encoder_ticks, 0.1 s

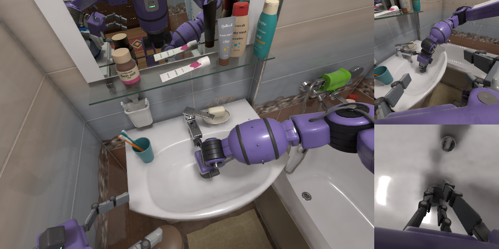R joints 81 36 -85 90 -127 67 79, 574 3 831, 30 1 -96, 4 -100 0, 17. L joints -16 68 31 133 126 -54 142, 359 213 1147, 34 -84 -42, -85 -46 25, 128. Torso joints 511. Camera 239 112 1541, 64 -11 -76, -27 -96 -10
2966,2461,1079,3077,604,2805,2947,17,1867,2824,2405,3565,3476,1437,3661,128,511

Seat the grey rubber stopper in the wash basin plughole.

2966,2461,1079,3077,604,2805,2947,12,1867,2824,2405,3565,3476,1437,3661,128,511
